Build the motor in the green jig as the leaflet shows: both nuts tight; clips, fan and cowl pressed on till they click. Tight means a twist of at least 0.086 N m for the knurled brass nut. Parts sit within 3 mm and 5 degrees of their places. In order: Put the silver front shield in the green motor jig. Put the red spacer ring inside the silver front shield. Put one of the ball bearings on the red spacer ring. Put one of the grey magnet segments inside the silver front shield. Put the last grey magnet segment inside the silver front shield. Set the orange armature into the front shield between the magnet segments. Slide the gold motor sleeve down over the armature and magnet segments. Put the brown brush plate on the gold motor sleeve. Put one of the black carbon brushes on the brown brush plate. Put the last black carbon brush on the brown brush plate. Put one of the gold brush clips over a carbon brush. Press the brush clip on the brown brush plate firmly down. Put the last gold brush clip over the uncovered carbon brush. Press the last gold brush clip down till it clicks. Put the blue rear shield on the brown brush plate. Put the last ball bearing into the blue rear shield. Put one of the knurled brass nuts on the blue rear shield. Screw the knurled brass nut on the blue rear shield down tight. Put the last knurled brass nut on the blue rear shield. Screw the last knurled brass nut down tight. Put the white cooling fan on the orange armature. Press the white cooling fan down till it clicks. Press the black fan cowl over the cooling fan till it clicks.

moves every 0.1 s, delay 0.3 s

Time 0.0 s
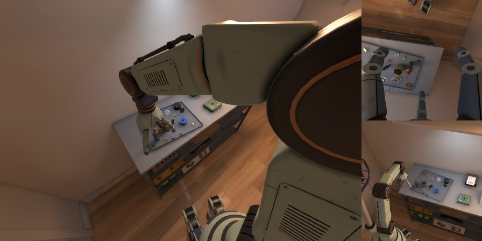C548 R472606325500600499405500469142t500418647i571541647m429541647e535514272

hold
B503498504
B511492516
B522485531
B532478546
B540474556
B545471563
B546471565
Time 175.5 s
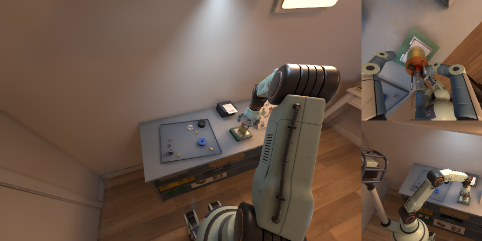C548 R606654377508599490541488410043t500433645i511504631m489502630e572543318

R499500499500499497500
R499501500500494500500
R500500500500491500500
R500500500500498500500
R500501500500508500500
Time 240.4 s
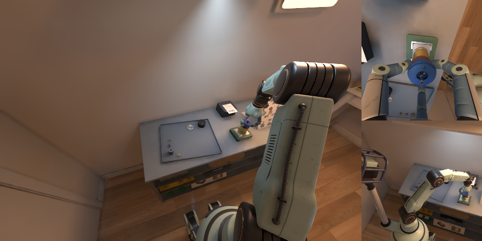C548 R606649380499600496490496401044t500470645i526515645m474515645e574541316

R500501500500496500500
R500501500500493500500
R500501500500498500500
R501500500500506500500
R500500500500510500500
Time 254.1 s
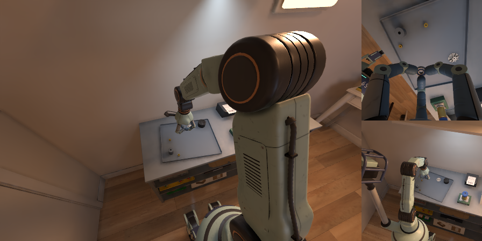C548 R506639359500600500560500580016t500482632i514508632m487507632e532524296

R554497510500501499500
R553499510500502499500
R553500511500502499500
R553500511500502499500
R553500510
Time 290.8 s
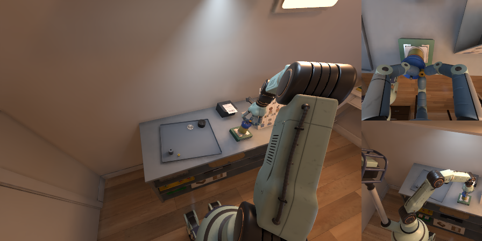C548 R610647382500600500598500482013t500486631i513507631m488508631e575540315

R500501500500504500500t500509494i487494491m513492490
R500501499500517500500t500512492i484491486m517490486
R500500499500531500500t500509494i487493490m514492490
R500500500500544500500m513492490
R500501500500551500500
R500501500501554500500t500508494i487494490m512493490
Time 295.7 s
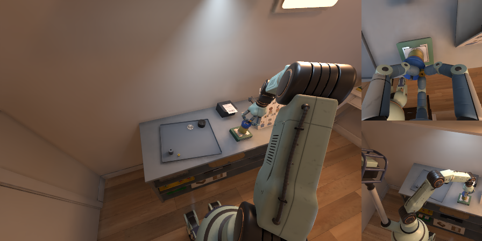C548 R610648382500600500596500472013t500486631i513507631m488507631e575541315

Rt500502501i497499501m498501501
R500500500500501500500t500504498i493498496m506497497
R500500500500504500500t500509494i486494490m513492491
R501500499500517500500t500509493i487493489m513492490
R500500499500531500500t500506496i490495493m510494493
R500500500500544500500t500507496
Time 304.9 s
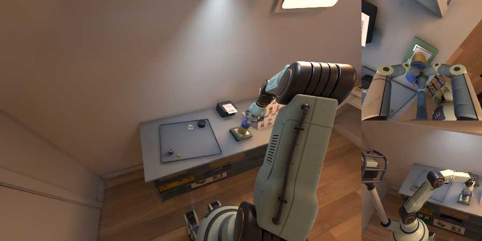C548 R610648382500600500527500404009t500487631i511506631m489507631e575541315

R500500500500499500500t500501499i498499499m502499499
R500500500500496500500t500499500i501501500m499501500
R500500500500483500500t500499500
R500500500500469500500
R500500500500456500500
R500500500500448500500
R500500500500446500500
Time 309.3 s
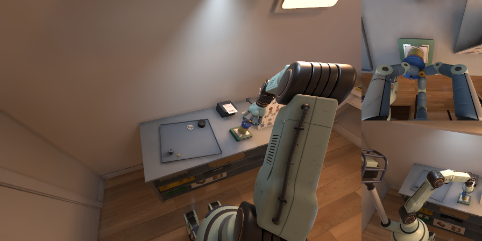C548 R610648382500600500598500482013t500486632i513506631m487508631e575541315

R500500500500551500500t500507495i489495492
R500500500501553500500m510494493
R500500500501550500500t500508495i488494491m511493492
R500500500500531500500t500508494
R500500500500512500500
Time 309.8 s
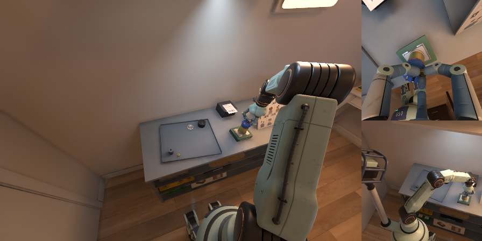C548 R610648382500600500568500427009t500488631i512506631m489507631e575541315

Rt500506496i490495493m509495494
Rt500504497i492497495m506496496
Rt500503498i494498496m504497497
R500500500500499500500t500501499i498499499m502499499
R500500500500495500500t500499500i501500500m499500500
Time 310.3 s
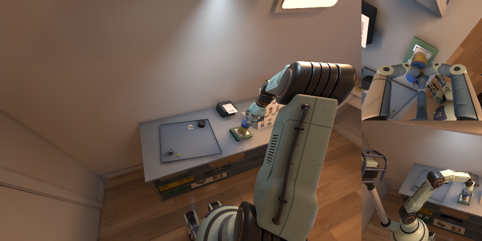C548 R610648382500600500527500404009t500488631i512505631m489507631e575541315

R500501500500483500500t500499500i501501500m499501500
R500501500500469500500
R500500500500456500500
R500500500500449500500
R500500500500446500500
R500500500499450500500i500499500
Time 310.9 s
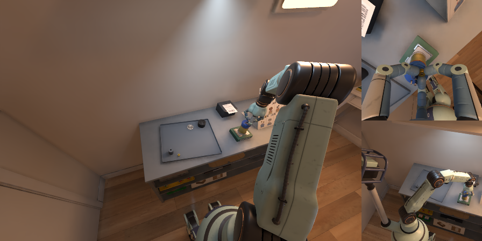C548 R610648382500600500550500413013t500486631i513507631m488507631e575541315

R500500500500470500500
R500500500500489500500
hold
hold
R500500500500501500500t500502501i497500501m498500501
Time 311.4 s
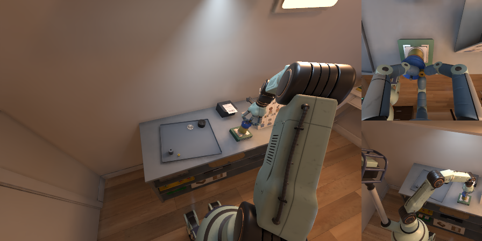C548 R610648382500600500598500481013t500486631i513506631m488508631e575541315

R500500499500504500500t500503499i495499498m504497498
R500500499500517500500t500506497i492496495m508495495
R500501500500531500500
R500501500500544500500t500505496i492496494
R500500500500552500500t500506496i491496494m507495495
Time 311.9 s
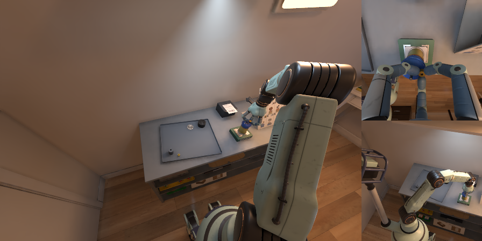C548 R610647382500600500598500480012t500487632i512506632m487507631e575541315

R500500500501554500500i490496493m508495495
R500500500501550500500t500507495i489495492m509494494
R500500500500531500500t500508495i488494491m510493493
R500500500500512500500
Rt500506496i490496493m508495495
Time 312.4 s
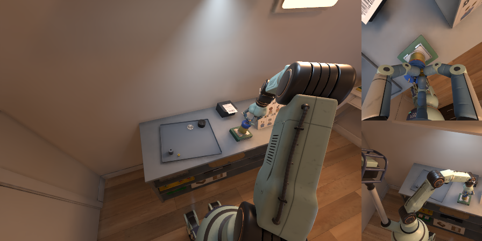C548 R610648382500600500552500415010t500488631i512505631m489507630e575540315

Rt500505497i492497495m505496497
Rt500503497i494498496m504497497
R500501500500498500500t500501499i498499499m501499499
R500501500500495500500t500499500i501500500m499500500
R500500500500483500500t500499500i501501500m499501500
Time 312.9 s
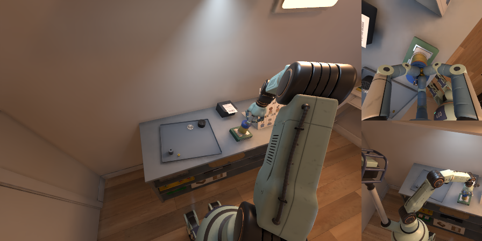C548 R610648382500600500527500404010t500488631i512505631m489507631e575540315

R500500500500469500500t500499500
R500501500500457500500
R500501500500449499500
R500500500500445499500
R500499500499450500500
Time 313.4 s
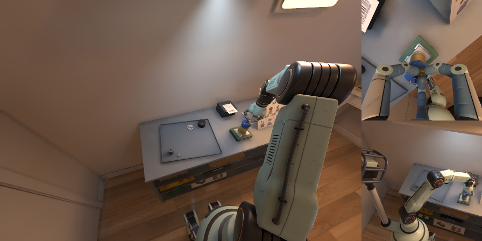C548 R610648382500600500557500418013t500486631i513506631m488508631e575540315

R500500500499469500500
hold
R500500500500498500500
hold
hold
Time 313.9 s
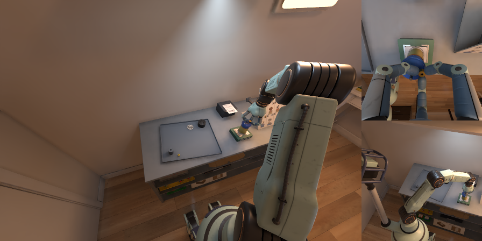C548 R610648382500600500598500482013t500486631i513506631m488508631e575541315

R500500500500501500500t500502501i497500501m498500502
R500500500500505500500t500503499i495498498m503497499
R500500500500517500500t500506497i492496495m508495496
R500501499500531500500t500506495i491495493m509495493
R500500499501544500500t500506496i491496493m509495493
R500500500501551500500t500506496i490496493
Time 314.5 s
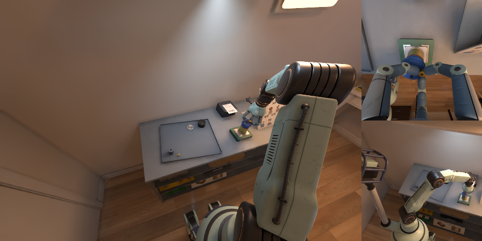C548 R610648382500600500598500479012t500487632i512506632m487507632e575541315

R500500500500554500500t500507496i489495492m510494493
R500500500500550500500t500508495i488495491m511494492
R500500499500531500500
R500500499500512500500m510494492
Rt500506496i490496493m508495494
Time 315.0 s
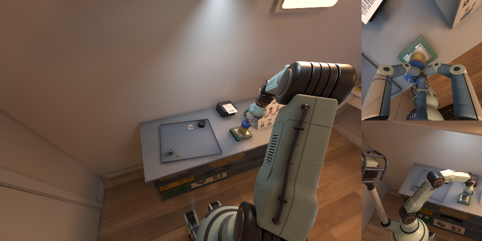C548 R610648382500600500553500415009t500488631i512505631m489507631e575541315

Rm509495494
Rt500505497i491496495m507496495
R500500500500499500500t500502499i497499498m503498498
R500500500500495500500t500499500i501501500m499501500
R500500499500483500500t500498500
R500500499500469500500
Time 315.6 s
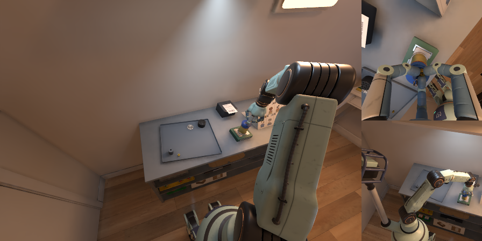C548 R610648382500600500527500404009t500488631i512505631m489507631e575541315

R500500500500457500500
R500500500500448500500
R500500500500446500500
R500500500500449500500
R500500500500470500500t500501499
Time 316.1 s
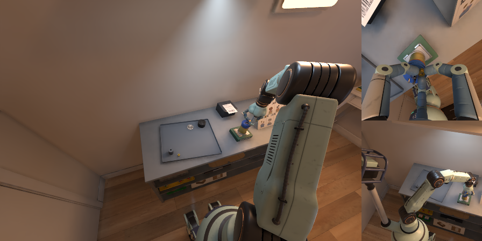C548 R610648382500600500565500424013t500485631i513507631m488508631e575540315

R500500500500490500500
R500500500500498500500i500499499
hold
Rt500501500
Rt500503502i501502502m502498502
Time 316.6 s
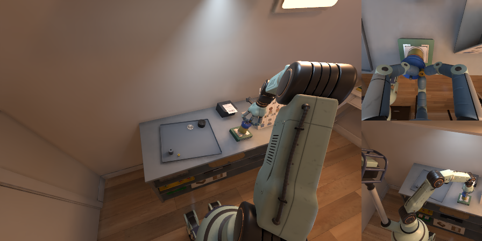C548 R610648382500600500598500482013t500485631i513507631m488508631e575540315

R500500500500501500500t500504498i494498497m505496497
R500500500500505500500t500509494i487494491m512493491
R500501500500517500500t500511491i483491487m516491486
R500501500500531500500t500507495i489494493m511494491
R500500500500544500500t500506496i491495494m509494493
R500500500500551500500t500507495i490495493m510494492
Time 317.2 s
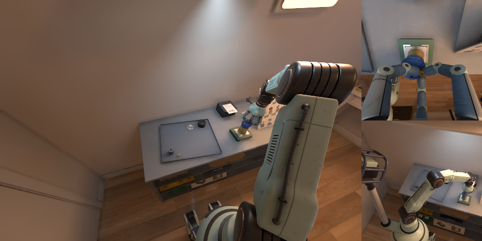C548 R610648382500600500597500476009t500488631i512506631m489507631e575540315

R500501500501553500500i489494493m511493491
R500501500501551500500
R500500500500532500500
hold
Rt500506496i492496495m508495493
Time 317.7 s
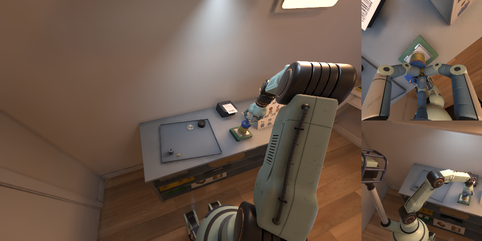C548 R610648382500600500544500410009t500488631i512506631m489507631e575540315

R500501500500500500500t500504497i494497497m506496495
hold
Rt500503498i495498498m505497497
R500501500500499500500t500501499i498499499m502499499
R500500500500496500500t500499500i501501500m499501500
R500501500500483500500t500499500
R500501500500469500500
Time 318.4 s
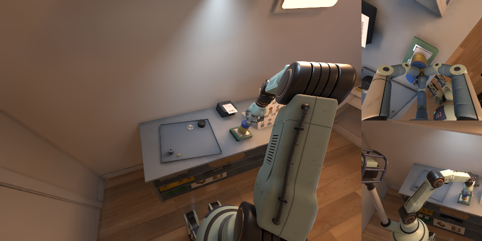C548 R610648382500600500527500404010t500487631i512506631m489506631e575540315

R500500500500456500500
R500500500499448500500
R500500500499446500500
R500500500500450500500i500499500
R501500500500468500500
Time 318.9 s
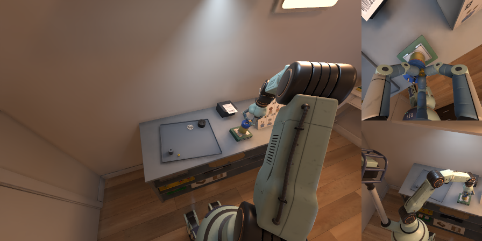C548 R610648382500600500572500430013t500486631i513507631m488507631e575540315

hold
R500500500
R500500500500500500500
hold
Rt500499501i497499501m498500501
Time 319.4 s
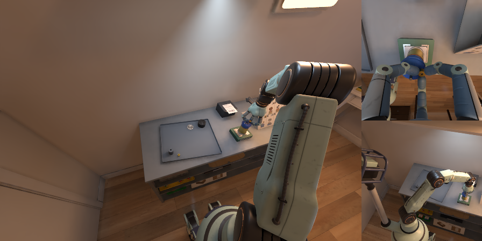C548 R610648382500600500598500482013t500486631i513507631m488507631e575541315

R500500500500501500500t500504498i494498497m506496497
R500500500500504500500t500510495i487494491m513492491
R500500499500517500500t500510494i488493490m514492490
R500500500500531500500t500507495i490495492m510494492
R500501500500544500500
R500500500501551500500i489495492m510493492
R500500500501554500500t500508495i488494491m511493491
R500500500501550500500
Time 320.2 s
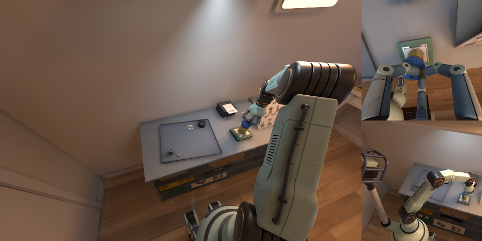C548 R610648382500600500591500458009t500487631i512506631m489507631e575541315

R500500500500532500500
Ri489495492m511493492
Rt500506496i491496494m509495494
Rt500504497i493497495m506496495
Rt500503498i495498497m505497497
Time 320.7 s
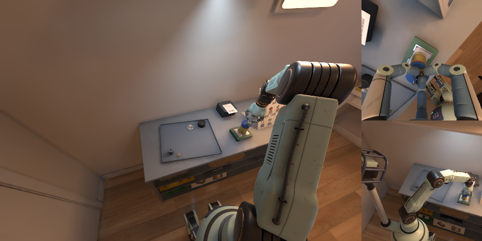C548 R610648382500600500528500404009t500487631i511506631m489506631e575540315

R500500500500499500500t500501499i498499499m502499499
R500501500500496500500t500499500i501501500m499500500
R500501500500483500500t500498500m499501500
R500501500500469500500t500499500
R500500500500456500500
R500500500500449500500
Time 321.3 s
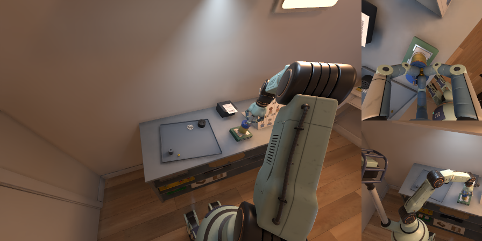C548 R610648382500600500530500404011t500486631i512506631m489507631e575541315

R500500500500447500500i500499500
R500500500499450500500
R500500500499469500500
R500500500500489500500
hold
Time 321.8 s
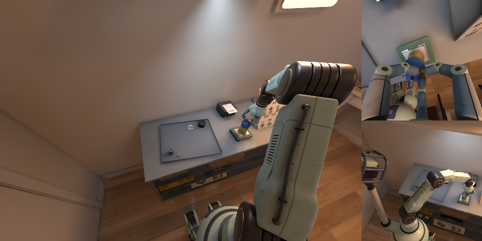C548 R610648382500600500590500455013t500485631i513507631m488507631e575540315

R500500500500500500500
Rt500503501i501501501m502498501
R500500500500501500500t500503499i495498498m504497498
R500500500500504500500t500506497i491496495m508495495
R500501500500517500500t500504496i492496495
R500501500500531500500t500505496m507496494
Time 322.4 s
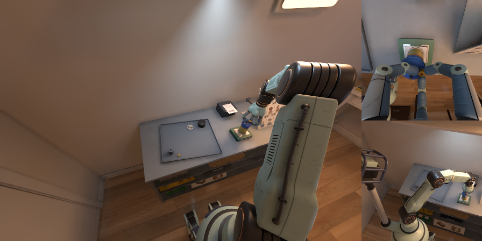C548 R610648382500600500598500482013t500486631i513507631m488507632e575541315

R500500500500544500500i492496495m508495494
R500500500501552500500t500506496i491496494m509495493
R500500500501554500500t500507496i490495493m510494492
R500500500500550500500t500508495i489495492m511493491
R500500500500532500500i488495492
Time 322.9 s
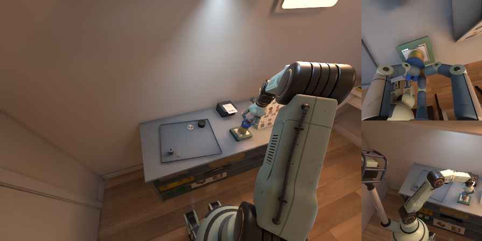C548 R610648382500600500582500443009t500487631i512506631m489506631e575541315

hold
Rt500507495i489495492
hold
Rt500505497i492496495m508495494
R500500500500499500500t500502499i497499498m503498498
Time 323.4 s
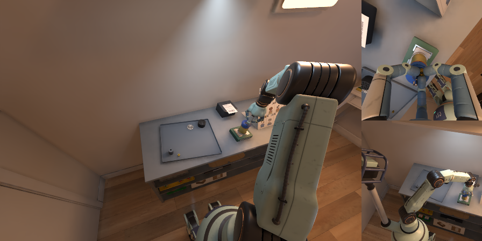C548 R610648382500600500527500404009t500487631i511506631m489506631e575541315

R500500500500496500500t500499500i501501500m499501500
R500500500500483500500t500498500
R500500500500469500500
R500500500500457500500
R500500500500448500500
R500501500499446500500
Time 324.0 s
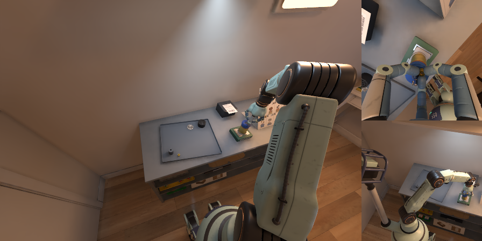C548 R610648382500600500538500408012t500486631i512506631m488507631e575540315

R500501500499450500500
R500500500500469500500i500499500
R500500500500488500500
hold
Rt500501500
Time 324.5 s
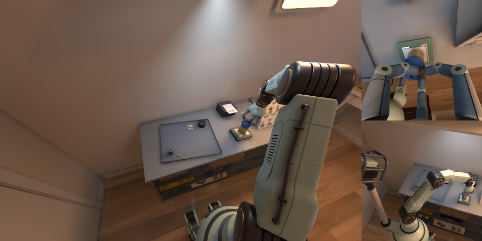C548 R610648382500600500596500472013t500485631i513507631m488507631e575541315

Rt500503501i501501501m498501501
R500500500500501500500t500503499i495498498m504497498
R500500500500505500500t500506497i490495494m510494494
R500500500500517500500t500506495i490495493m510494493
R500500500500531500500i490495493m509495493
R500500500501544500500
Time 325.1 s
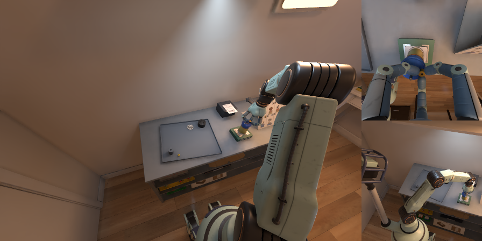C548 R610648382500600500598500482012t500487632i513507631m488507631e575541315

R500500500501551500500t500507496m510494493
R500500500500555500500t500508495i488494492m511493492
R500500500500551500500t500508494i487494491m512493491
R500500500500531500500i488494491
Rt500508495m511494492
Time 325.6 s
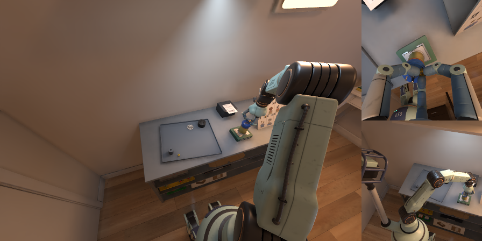C548 R610648382500600500569500428009t500487631i512506631m489506631e575541315

R500500500500502500500t500506496i491496494m509495494
Rt500504497i493497495m506496495
hold
Rt500503498i495498497m505497497
R500500500500499500500t500501499i498499499m502499499
